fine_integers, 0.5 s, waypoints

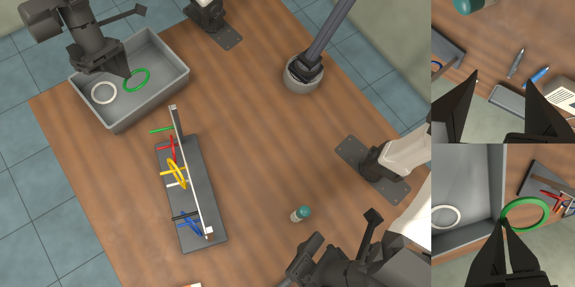R 379 -243 144, 15 50 -86, -21 86 46, 7. L 359 329 128, 29 -26 -92, 1 96 -27, 75. Camera 518 208 845, -24 -25 -94, -74 67 1
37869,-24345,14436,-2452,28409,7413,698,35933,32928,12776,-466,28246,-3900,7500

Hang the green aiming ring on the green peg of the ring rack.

45586,-14514,20066,-1585,26903,14285,0,35933,32932,12776,-468,28247,-3900,7500
